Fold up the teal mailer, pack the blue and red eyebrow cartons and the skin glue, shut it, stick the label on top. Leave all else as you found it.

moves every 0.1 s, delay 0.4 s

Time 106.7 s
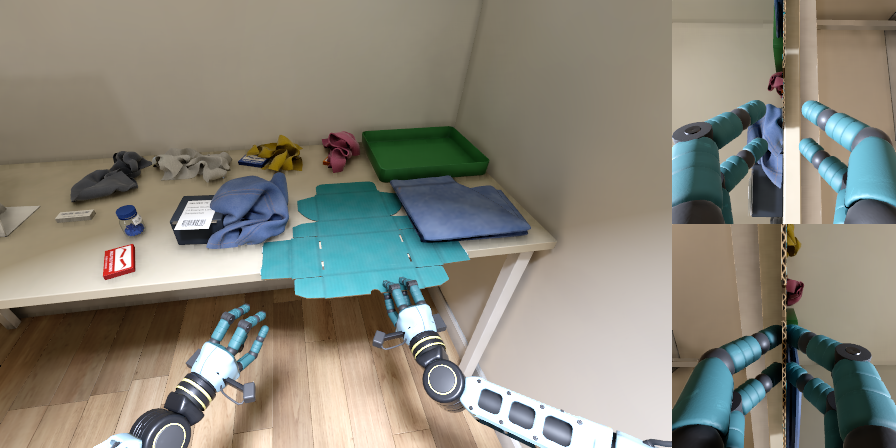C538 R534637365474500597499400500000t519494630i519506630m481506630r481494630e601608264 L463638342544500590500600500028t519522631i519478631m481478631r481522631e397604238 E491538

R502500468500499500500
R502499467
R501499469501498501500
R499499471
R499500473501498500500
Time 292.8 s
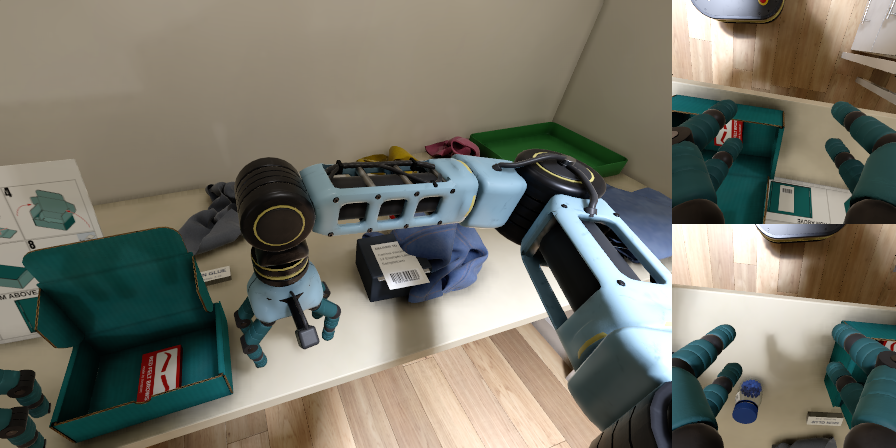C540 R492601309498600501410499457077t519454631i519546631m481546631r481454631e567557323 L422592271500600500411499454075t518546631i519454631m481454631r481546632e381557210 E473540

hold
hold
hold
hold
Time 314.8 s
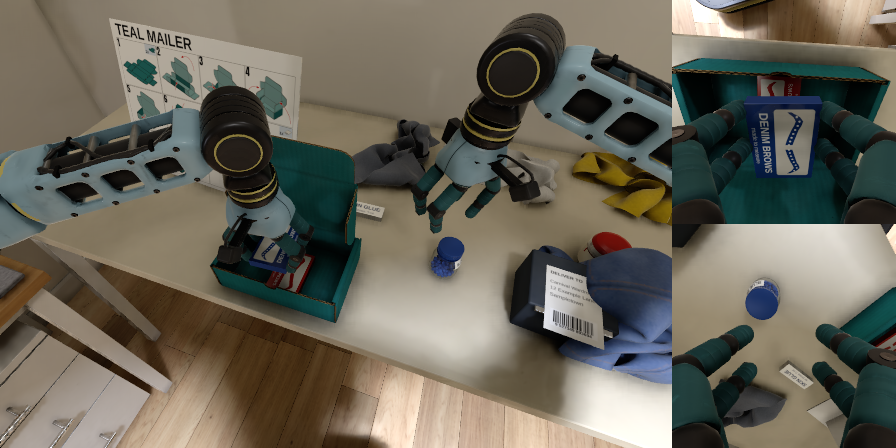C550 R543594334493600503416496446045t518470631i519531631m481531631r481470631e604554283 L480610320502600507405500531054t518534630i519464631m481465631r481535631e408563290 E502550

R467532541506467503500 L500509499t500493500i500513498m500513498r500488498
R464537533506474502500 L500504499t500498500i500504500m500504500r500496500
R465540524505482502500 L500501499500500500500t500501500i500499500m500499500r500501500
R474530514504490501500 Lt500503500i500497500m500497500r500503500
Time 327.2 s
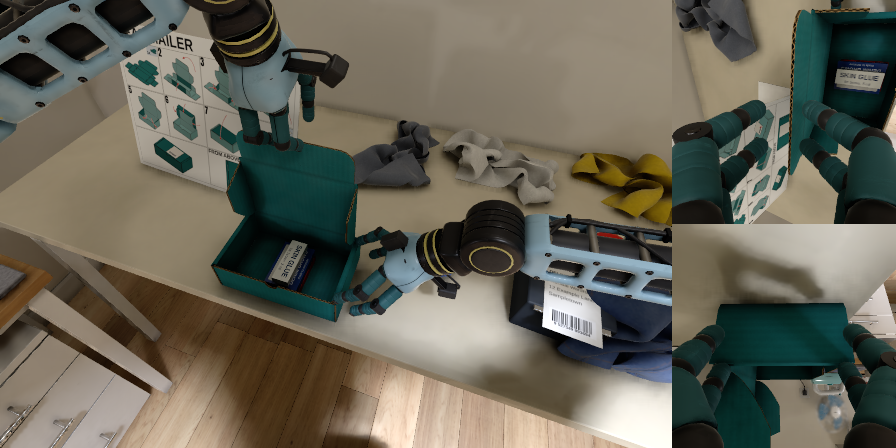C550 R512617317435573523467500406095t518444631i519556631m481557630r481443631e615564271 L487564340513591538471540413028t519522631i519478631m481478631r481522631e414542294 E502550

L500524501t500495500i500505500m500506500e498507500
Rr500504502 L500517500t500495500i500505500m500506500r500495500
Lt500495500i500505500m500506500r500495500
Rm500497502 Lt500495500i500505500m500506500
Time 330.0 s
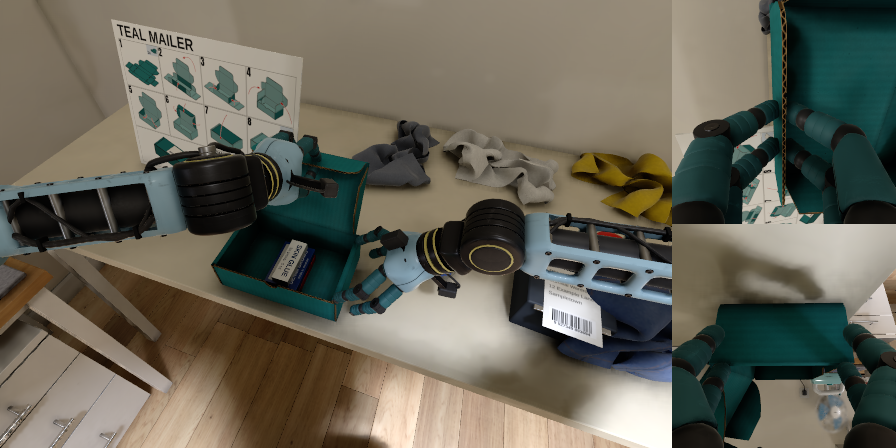C550 R512617317435573523467500406095t518444631i519556631m481557631r481443631e615564272 L491587350529549582484587453000t519504630i519490631m481490632r481504630e401562286 E502550

Rm500495502 L491486476t500501500i500499500m500499500r500501500
L488480466497500501500t500503500i500497500m500497500r500503500
L486480463495500502500t500505500i500496500m500496500r500505500
Rm500494502 L488487469490499504500t500518500i500485499m500486498r500518500
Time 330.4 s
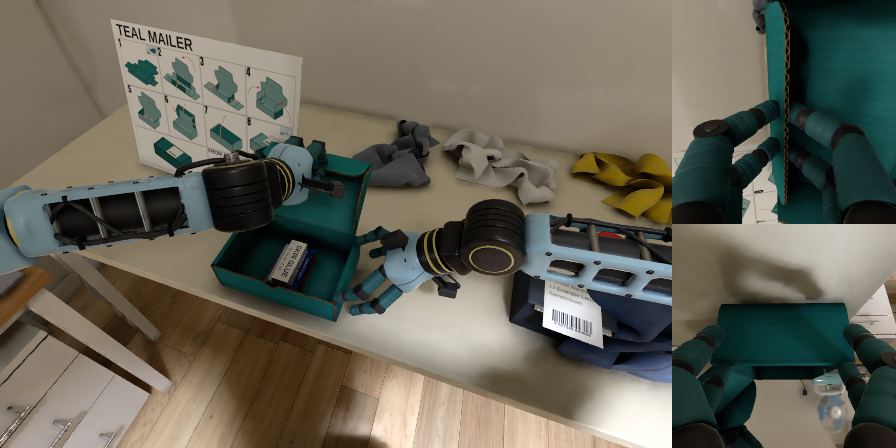C550 R512617317435573523467500406095t518444631i519556631m481557631r481444631e615564271 L492592354529549582484587454000t519505630i519489631m481490632r481505630e403564287 E502550

L491492477485499506500t500520501i500480498m500481498r500520501e499482501
L493489484480499507500i500481497m500483497
Rm500494501 L495481488478500508500i500487497m500488497
L498468497477500508500i500499500m500496499
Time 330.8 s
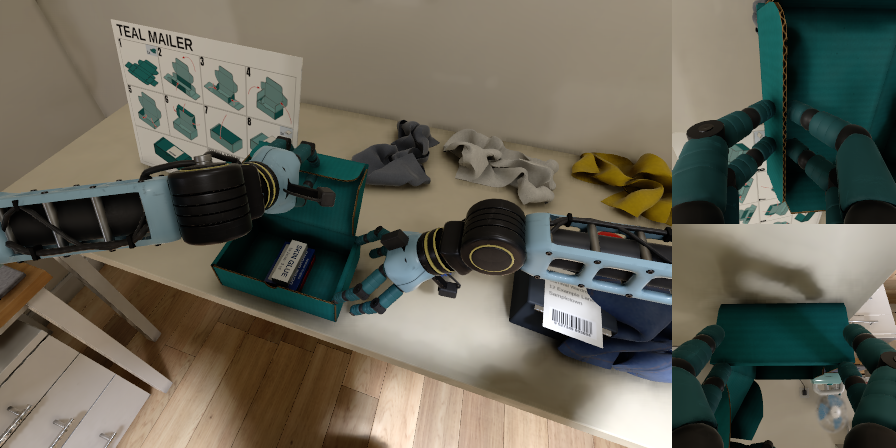C550 R513617317435573522467500406095t518444631i519556631m481557631r481444631e616564271 L488585342528553580482585450015t519513631i519482632m481482632r481512630e398561283 E502550

L503459507477500508500i500506501m500504501
L508456521476500508500i500507502m500507502
L512460531476500508500i500505501
L516473540477500508500
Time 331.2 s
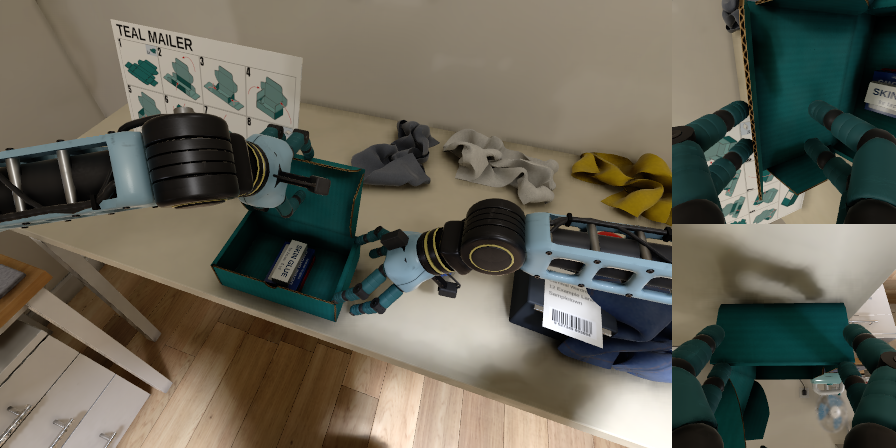C550 R513617317435573522467500405095t518444631i519556631m481557631r481443631e616564271 L486580338522572566476569432047t519528631i519464629m481465629r481527631e400553286 E502550

Rm500493501r500509502 L517488544478500507500
L515507540479500507500i500501500
L510520530480500507500
Rr500510502 L505520517486500505500
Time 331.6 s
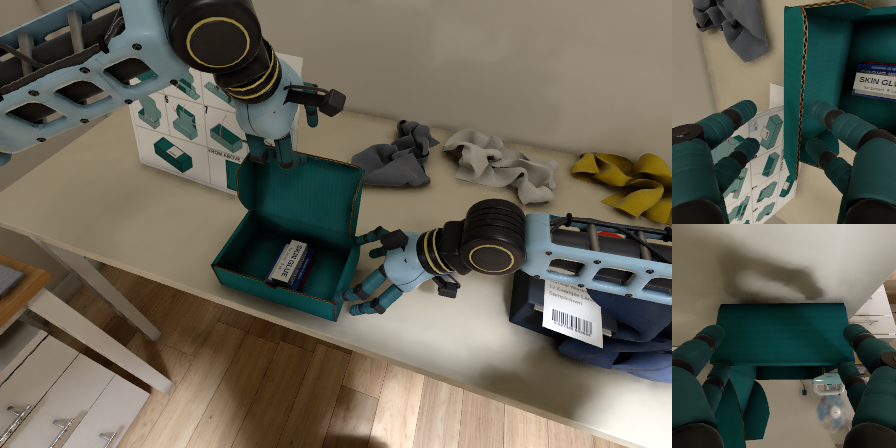C550 R512617317435573523467500406095t518444631i519556631m481557631r481443631e615564271 L489568346514589542471545415040t519528631i519471631m481471631r481528631e415544295 E502550

hold
Rm500492502 L499505502499500501500
hold
hold
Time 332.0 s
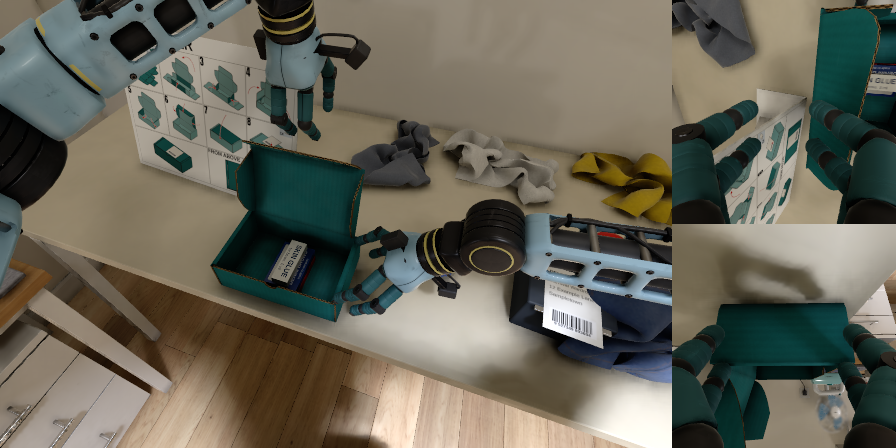C550 R512617317435573523467500406095t518444631i519556631m481557631r481444631e615564271 L493571357507598519468520408040t519528631i519472631m481472631r481528631e433542300 E502550

hold
hold
Rm500491502
hold
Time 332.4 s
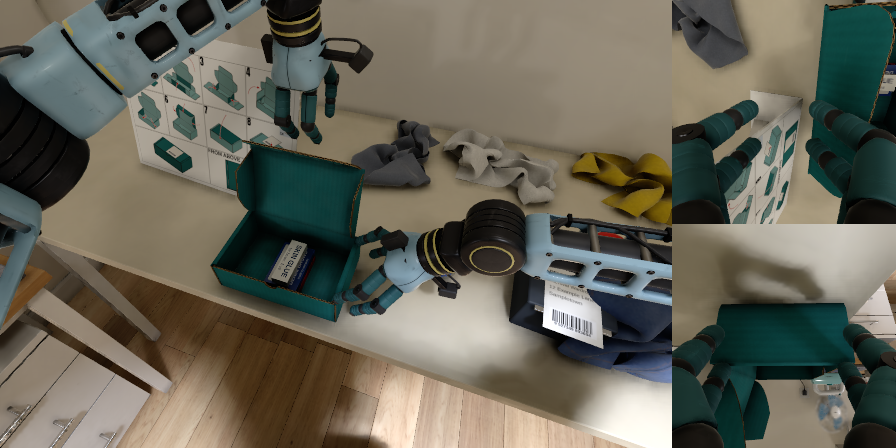C550 R512617317435573523467500406095t518444631i519556631m481557631r481444631e615564271 L493573357506598518468519407040t519528631i519472631m481472631r481528631e435542300 E502550

L499501500
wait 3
Rm500490502 L499506499496500502500
Rr500511501 L498513499492500503500
L498518498488499504500
L498518496488499504500
Rr500511502 L494511484492500503500e497502500
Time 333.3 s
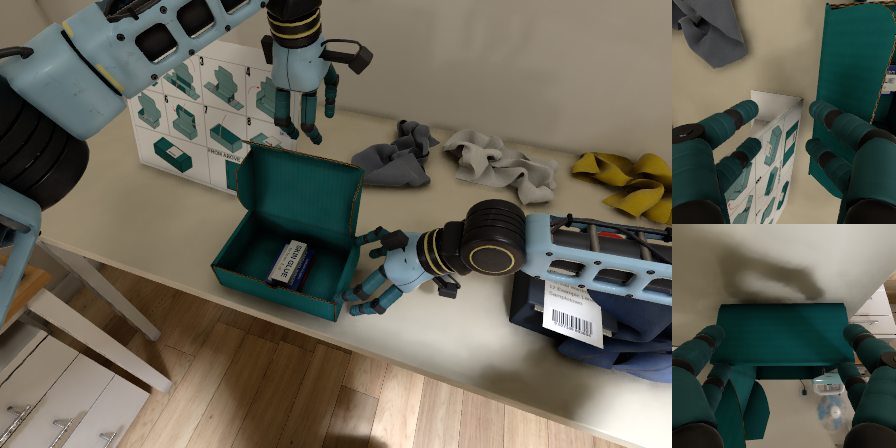C550 R512617317435573523467500406095t518444631i519556631m481557631r481443631e615564271 L493573357506598517468518407040t519528631i519472631m481472631r481528631e435542300 E502550

L489504471
L485502461
L483504457t500501500
Rm500489503 L483509457t500502500r500501500
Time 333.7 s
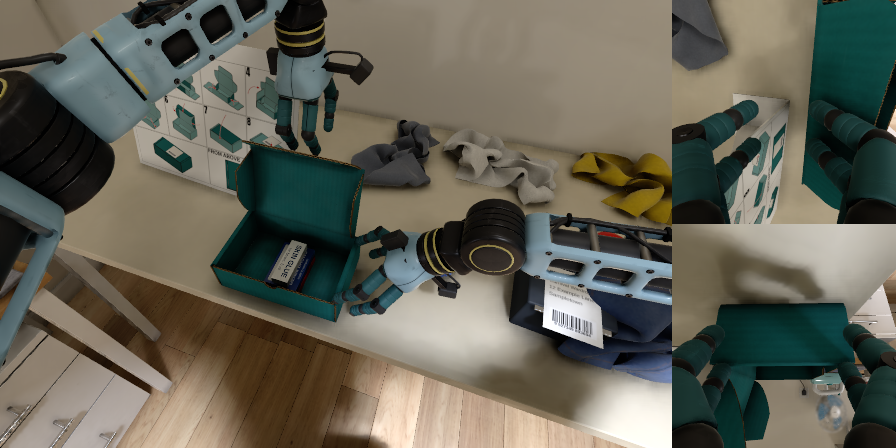C550 R512617316435573522468500405095t518444631i519556631m481557631r481444630e615563271 L492579355501600505468505405039t519527631i519472631m481472631r481528631e439544300 E502550

Rr500511503 L484514459
Rm500489502 L485519460
Rr500512503 L485522461e469512489
L485523462t499501500e473511489
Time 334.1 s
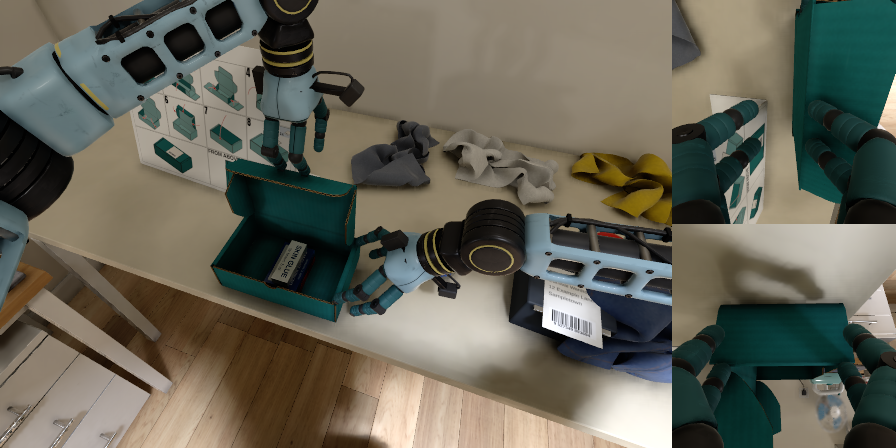C550 R512617317435573522468500405095t518444631i519556631m481557631r481443630e615564271 L488580342501600505467505406039t519527631i519472631m481472631r481527631e426546299 E502550

L486523463e473511488
L487522465501500499500e474512487
L489521470505500498500t500501501e474509486
L491523477510500496500
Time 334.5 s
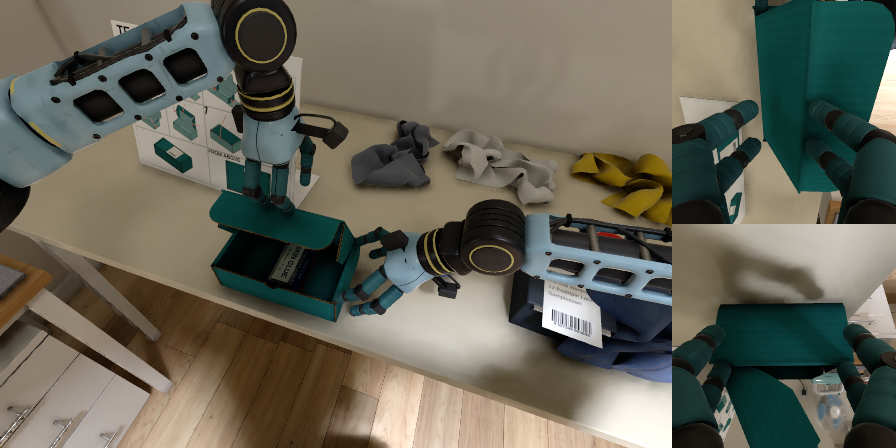C550 R512617317435573522468500405095t518444631i519556631m481556631r481443631e615564271 L483586329501600505467505406040t519528631i519472631m481472631r481528631e415550295 E502550

L494525485514500495500t501499500
L496524492517500494500
Rr500513502 L498520497518500493500
L500515501517500493500
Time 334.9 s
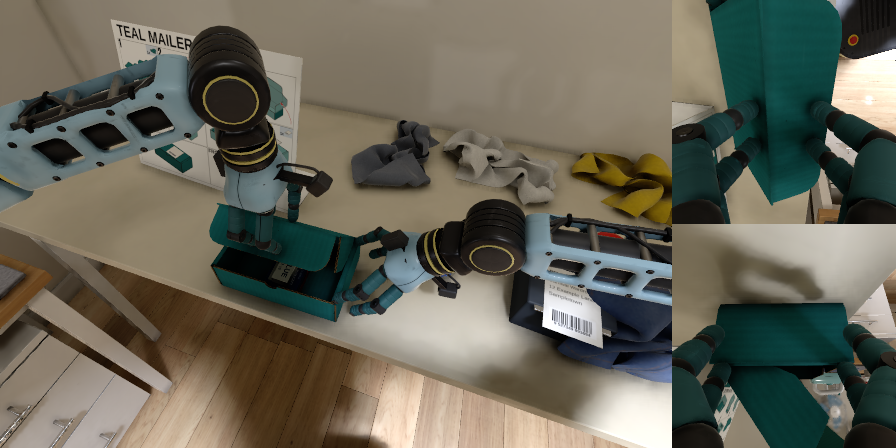C550 R513617317435573522467500405095t518444631i519556631m481556631r481443631e616564271 L480593319503599510468511406042t518529631i519471631m481471631r481528631e407553291 E502550

L501512503515500494500r500499500
L502508506514500495500m500501499
L503507507512500496500t499498499
L502509504508500497500t499498500
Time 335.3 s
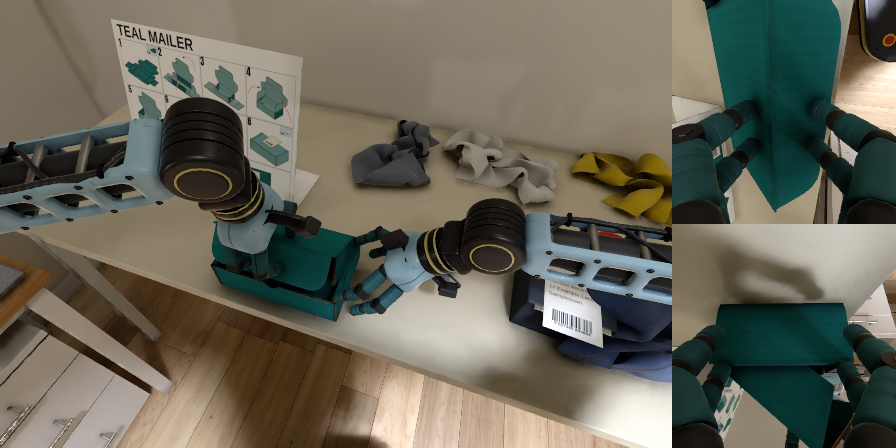C550 R513617317435573522467500405095t518444631i519556631m481556631r481443631e616564271 L479600317510595530469532410041t519529631i519471631m481471631r481529631e399557285 E502550

L500513500
L498515497
L498516496m500500501r500499501
Rr500514502 L498515495m500500501
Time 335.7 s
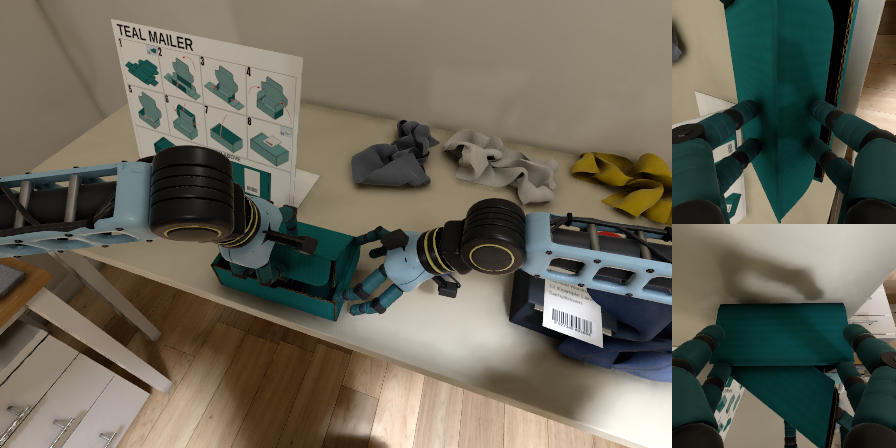C550 R513617317435573522467500405095t518444631i519556631m481556631r481443631e616564271 L480603319514589543471546416040t518528631i519472631m481472631r481528631e397559283 E502550

L498513495t501499500
L498509497r500497500
Li500502500
Lm500502500
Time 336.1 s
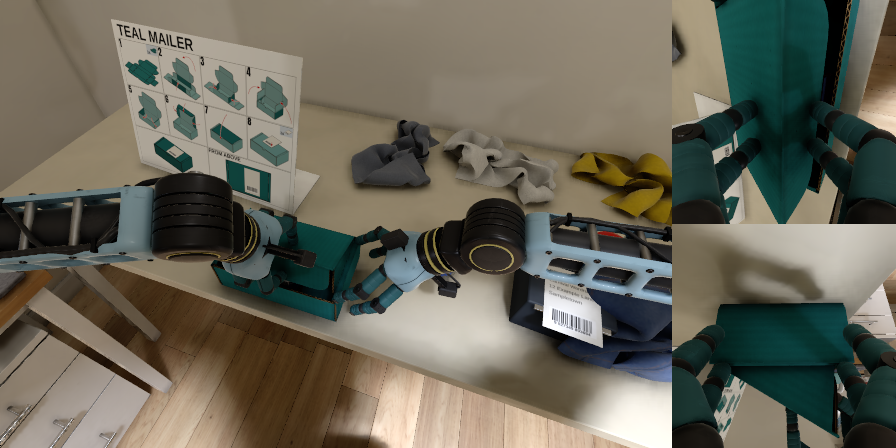C550 R513617317435573522467500405095t518444631i519556631m481556631r481443631e616564272 L480607318515588545471547417041t518529631i519471631m481471631r481529632e396562281 E502550

Lr500496499
Rm500488502 Lt500498500m500503500
Li500503501
L500502501497500501500t500497500r500496499
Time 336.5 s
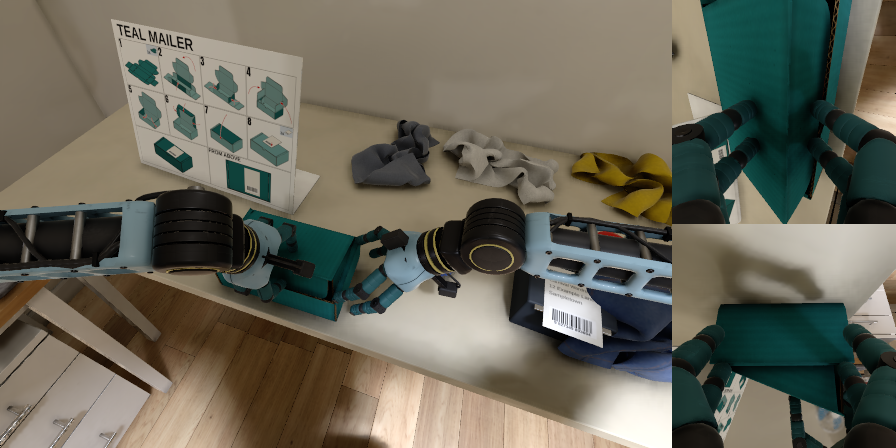C550 R513617317435573522467500405095t518444631i519556631m481556631r481444631e616564272 L479609317515588545471547417042t519529631i519470631m481470631r481529632e395563281 E502550

L499503500492500503500t500497499i500504500m500504500
L499503500487500505500r500496499
L499503499483500506500
L499503499483500506500m500503499
L500504499484500505500t499499500r500497499
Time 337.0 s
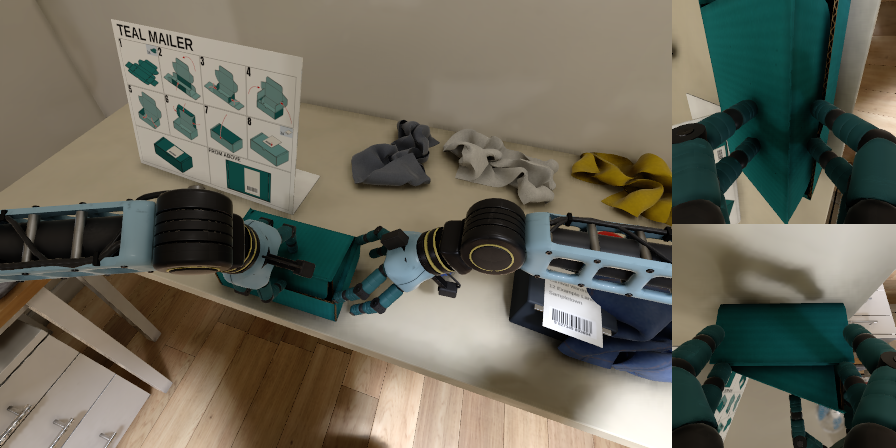C550 R513617317435573522467500405095t518444631i519556631m481556631r481444631e616564272 L479609317515589542471545415041t519528631i519471632m481471631r481528631e396562281 E502550

L499505498486500505500r500498499
L499505498487500505500t500501500i500502499r500501500e510498509
L499505499486500505500t500502500e512496510
L499506500484500506500m500499500r500503501e516497512
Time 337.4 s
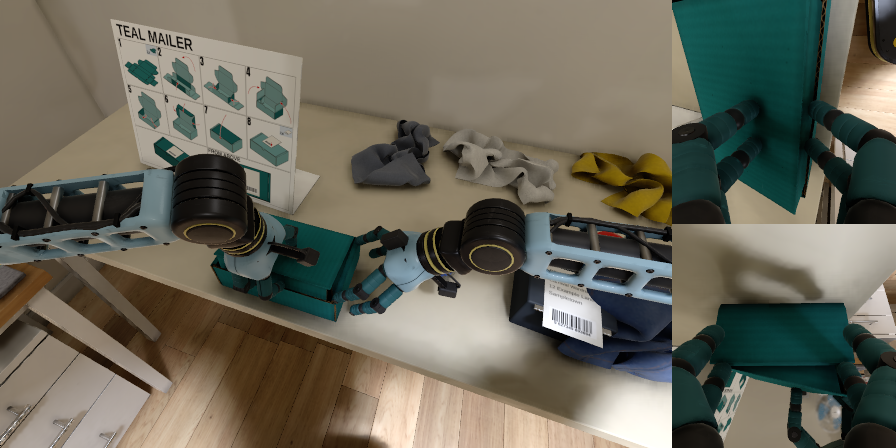C550 R512617317435573522467500405095t518444631i519556631m481557631r481444631e615564271 L479611316508596525469526409038t519526631i519472631m481473631r481526631e400562285 E502550

L500506500485500505500e516500511
Le511502507
R499504499r500514502 L500500500i500501500m500499500
R499500499r500514502 L500495500
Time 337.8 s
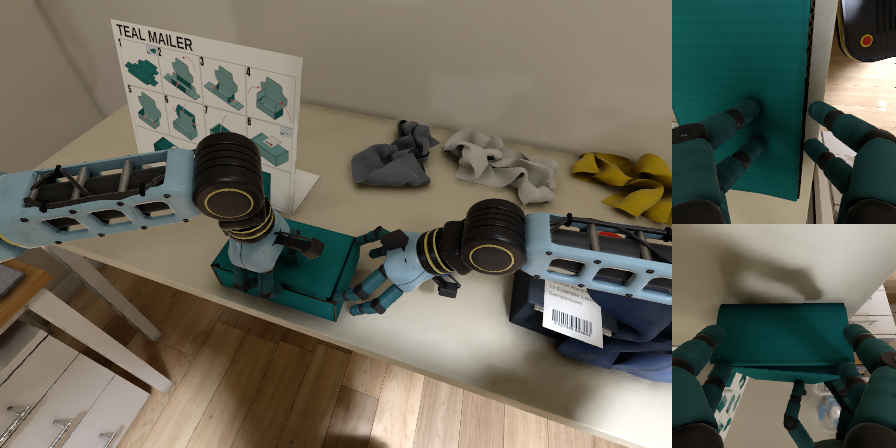C550 R512617317435573522467500405095t518444631i519556631m481556631r481444631e615564271 L478612315503600509468509406039t518528631i519473631m481474631r481527631e404561288 E502550

R500489497t500511500i500488500m500485500r500515500 L496484501t500489500i500511500m500511500r500488500
R501471495m500499500r500513500 L490469504
R507458487t500510500i500489500m500506499r500509499 L478463508t500494500i500504500m500505500r500495499
R514455476t500511499i500489499r500511499 L465466513t500492497i500513496m500513496r500486495
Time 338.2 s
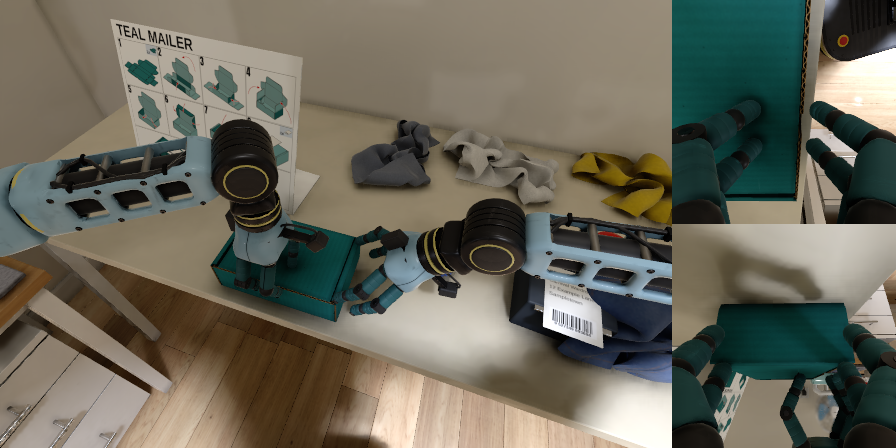C550 R513617317436573522468500405095t518444631i519556631m481556631r481445631e616563271 L478613315500600500467500405038t518528631i519474631m481473631r481528631e406561290 E502550

R521460468t500511500i500489500r500511500 L455473517t500497500i500502500m500503500r500497500
R524464464t500511500i500488500r500512500 L450478521t500490496i500515494m500515494r500484494
R521472468t500512500i500488500r500512500 L448480522t500501502i500497502m500498502r500503502
R513483480t500512500i500488500r500505500 L447481522t500493497i500512495m500512495r500488495
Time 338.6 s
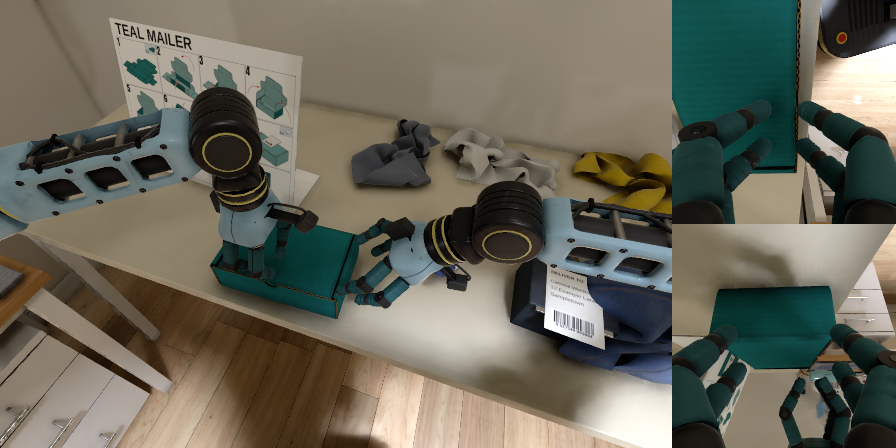C550 R515606313436574522468500405068t518458631i519542631m481554631r481461631e618559267 L472602317500600500467500405017t518517630i519484630m481483630r481517630e403557287 E502550

R505493490t500505500i500495500r500505500 L456484518t500504502i500493503m500493503r500507503
Rt500504500i500495500r500503500 L473490511
Rt500508498i500488497m500485502r500514497 Lm500492503
Rt500502500i500497500m500495500r500502500
